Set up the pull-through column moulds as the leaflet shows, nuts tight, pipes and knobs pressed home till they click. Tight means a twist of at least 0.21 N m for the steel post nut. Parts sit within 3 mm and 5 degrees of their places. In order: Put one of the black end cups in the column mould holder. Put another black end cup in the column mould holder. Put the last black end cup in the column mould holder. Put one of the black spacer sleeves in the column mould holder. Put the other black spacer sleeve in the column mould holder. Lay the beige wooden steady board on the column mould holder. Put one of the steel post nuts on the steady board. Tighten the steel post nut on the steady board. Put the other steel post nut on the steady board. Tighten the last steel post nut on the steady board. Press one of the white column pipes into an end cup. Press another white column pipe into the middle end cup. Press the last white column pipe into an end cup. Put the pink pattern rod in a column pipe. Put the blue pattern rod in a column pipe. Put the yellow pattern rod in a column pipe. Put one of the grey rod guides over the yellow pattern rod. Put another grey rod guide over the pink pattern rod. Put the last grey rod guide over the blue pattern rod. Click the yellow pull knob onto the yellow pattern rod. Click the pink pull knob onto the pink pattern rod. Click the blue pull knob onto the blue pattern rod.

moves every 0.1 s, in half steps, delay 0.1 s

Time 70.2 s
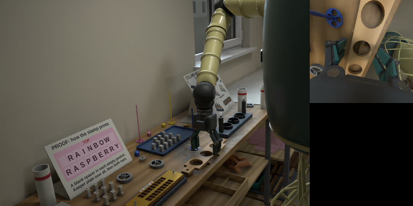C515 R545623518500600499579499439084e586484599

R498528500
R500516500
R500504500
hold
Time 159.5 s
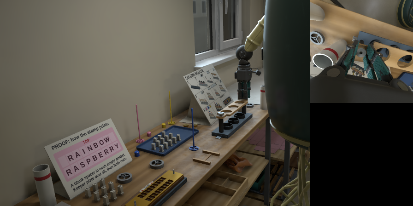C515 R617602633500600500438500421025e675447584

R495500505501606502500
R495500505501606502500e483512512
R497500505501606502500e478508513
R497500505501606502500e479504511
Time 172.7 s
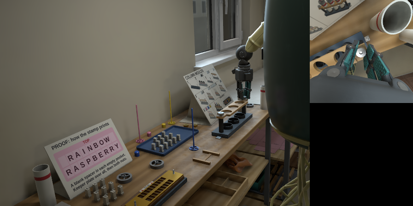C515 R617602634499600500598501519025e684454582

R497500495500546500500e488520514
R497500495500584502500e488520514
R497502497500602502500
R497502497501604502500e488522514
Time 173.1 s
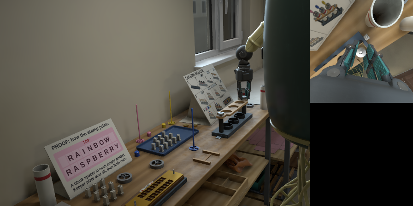C515 R617602634500600500599501487025e683453582

R495500497501604502500
R495500497501604502500e488520514
R494500499501604504500e486522515
R494500499501604504500e488520514
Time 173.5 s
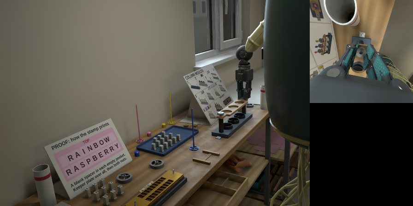C515 R618602633500600501561500421025e681451582

R494500500501604504500e488522514
R494500500501604504500
R493500502501606502500e488522514
R493500502501604502500
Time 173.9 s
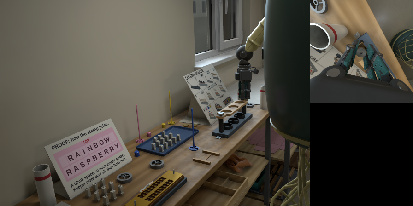C515 R618602633500600500489500401025e678449583

R493500502501604502500e486518513
R493500504503604505500e484516515
R495500505503604505500e486516513
R495500505501604502500e486516513
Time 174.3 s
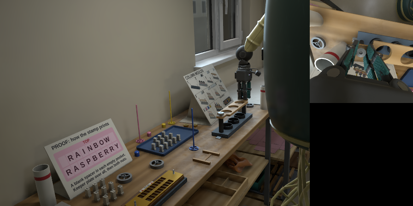C515 R617602633500600500430500429025e674447584

R495500505501606502500e484514513
R497500505501608502500e483512512
R497500505501608504500e481510512
R497500505501608502500
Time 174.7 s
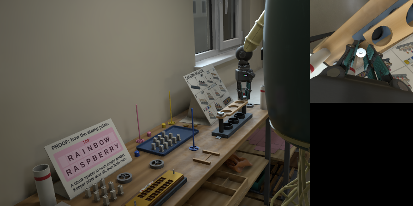C515 R617603633500600501400500510025e669444585

R499500506501594502500e481506510
R499500504501552502500
R499500504
hold
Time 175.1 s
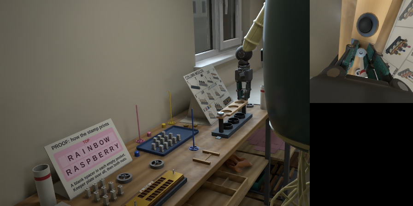C515 R617603633500600500424500565025e664442586

hold
R499500504502526500500
R499500504502552500500e486502507
R499500504501562502500
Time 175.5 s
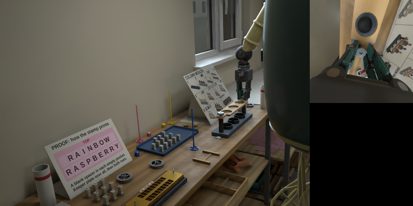C515 R617603633500600500426500568025e664443587

R500500502501562502500e478496507
R500500502502562500500
R498500501500562500500
R496500501500564502500e476498506
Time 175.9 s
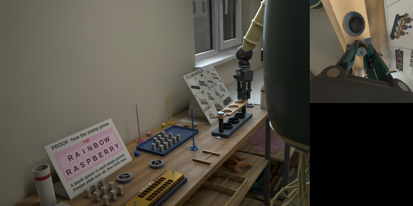C515 R617603633500600501469499595023e658440588

R496500501501564502500
R496500501501564502500
R496500501500560502500e472496505
R496500501500538500500
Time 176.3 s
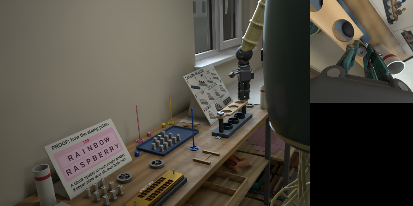C515 R617603633500600501514499599023e652438588

hold
R496498501
R496498499501504502500
hold
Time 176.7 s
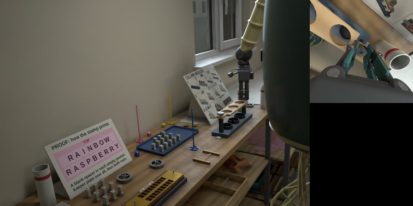C515 R617603633500600500529500596023e649437589

hold
R496498501501528502500
R496498501501552502500
R494498500500562502500
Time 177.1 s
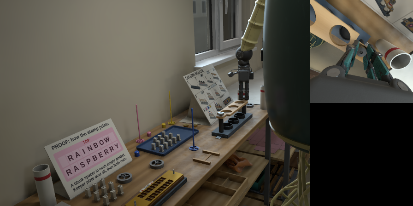C515 R617603633500600500536500593023e648436589

R494498500500560500500
R496498501502540500500
hold
hold
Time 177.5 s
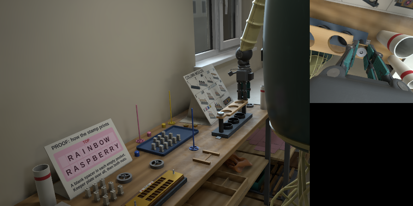C515 R617603633500600500566500575025e643434589

hold
hold
R496498499500502500510
R496498499500502500509
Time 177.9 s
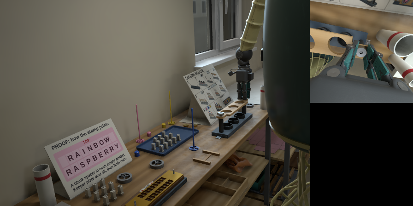C515 R617603633500600501568500573025e642434589

hold
R499498496
R499498496502478500500
R499498498502442500500e543522503
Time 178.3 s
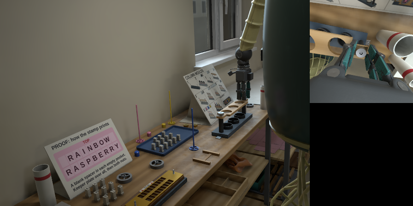C515 R617603634500600500567500574034e641434589

R499498498500416498500
R501498496500408498500
R500500498500408498500e566538500
R499502498500408498500
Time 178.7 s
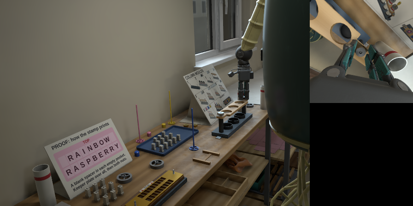C515 R617602633500600501512499599034e651436588

R499500498500408498500e555538502
R499500496500406498500
R499500498502406499500e547538502
R499500496502408499500
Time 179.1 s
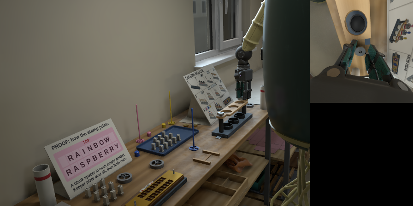C515 R617603634500600501445499584034e661440587

R497498495500408498500e541538500
R497500495500408498500e534540503
R497500495500428498500
R499498496500466498500
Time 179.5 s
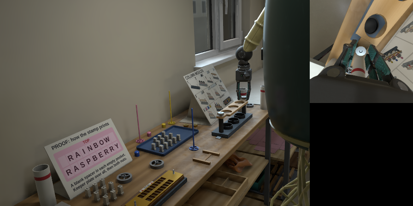C515 R617603634499600501405499530034e667443586

hold
R497498495
R497498495500500500478
R497498495
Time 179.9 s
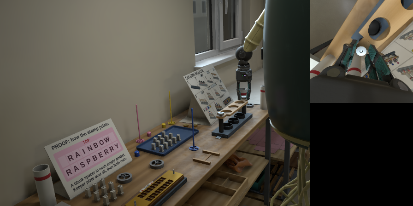C515 R617603634500600501403500523034e668443585

hold
hold
R496498499502514500500
R498498500502538500500e501526511
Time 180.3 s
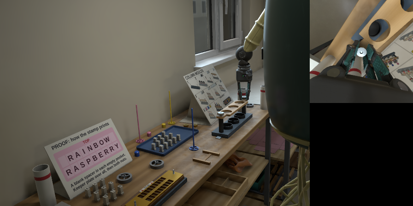C515 R617603633500600500403500523023e669443585

R498498501502554500500
R496496501502560500500e495526513
R496496501501548502500
R496496501501528502500
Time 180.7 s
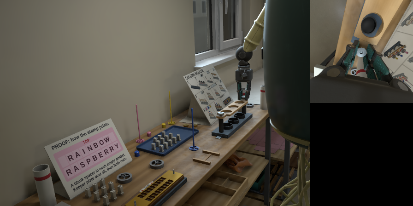C515 R617603633500600501417500556024e665441585

hold
hold
hold
hold
R496496501502504500513
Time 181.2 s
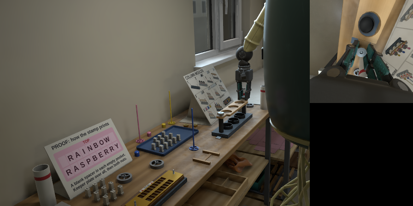C515 R617603633500600501421499561024e665440585

hold
hold
hold
R501486496e513528507
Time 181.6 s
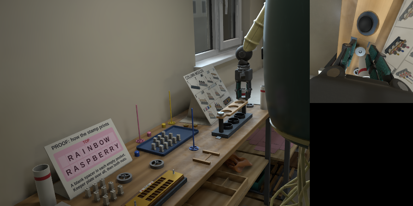C515 R617602634499600501421499561037e664440585

R500462498e517510498
R507446504500504500500e525502490
R521444514500512500500e534506488
R541456527498520500509e539518493
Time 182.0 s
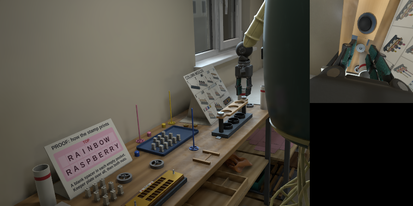C515 R617596634499600501422499563037e664434582

R559476544498530500500
R571494553498536500513
R576502558500538500500e535558515
R578504559500536500510e527556517
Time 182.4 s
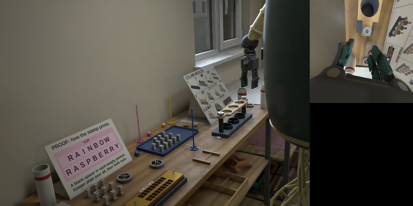C515 R629589642500600500437499577054e670432579

R578506559500536500500e525556517
R576506558500536500504e522558518
R573504556499536498500
R562504547499532498500
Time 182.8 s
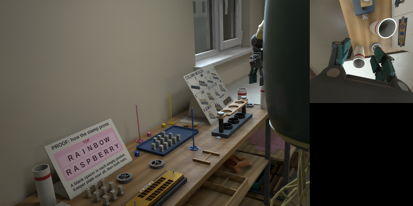C515 R645589655499600500460500592068e674437580

R546502532500522498500
R525498517502512499500
R508496502502506499500
hold
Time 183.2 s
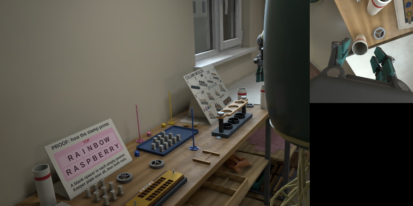C515 R656591664500600499477501597068e677441580

hold
hold
hold
R495488486
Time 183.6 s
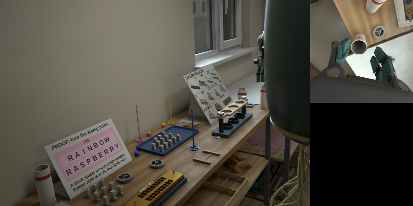C515 R657591664500600499478501597068e676436579

hold
hold
hold
R495520478e514614549
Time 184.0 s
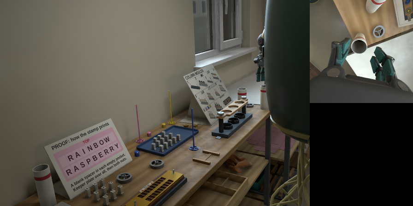C515 R657591664500600500478500597068e675432577

R493546469498498500493e514630557
R491558469e516638558
R490554475e519640554
R491538479e519630548
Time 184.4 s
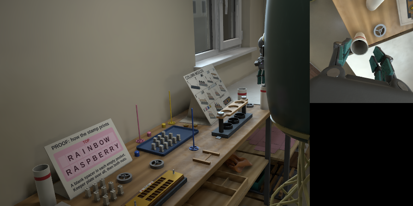C515 R658595664500600501478499598061e674435579

R490536481498498501473
hold
R497526503
hold
